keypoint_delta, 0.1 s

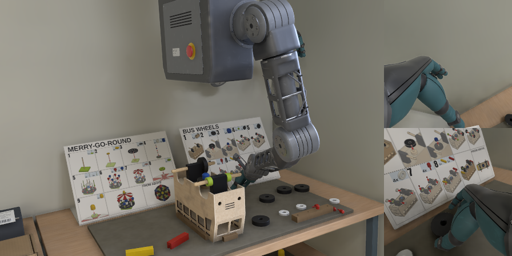R 131 551 1505, -59 77 26, 39 0 92, 49, tips 15 3 124, 15 91 125, 6 43 74, -10 40 66. L 405 38 1625, 0 100 0, -89 0 -45, 96, tips 15 12 123, 21 -106 124, 4 -106 125, -13 -107 122. Base. Camera 589, -1 19 98, 100 6 0

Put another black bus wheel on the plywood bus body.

R493512502503500504499500496t500500500i500500500m500500500r500500500 L501500500499500499499500499 B500500500
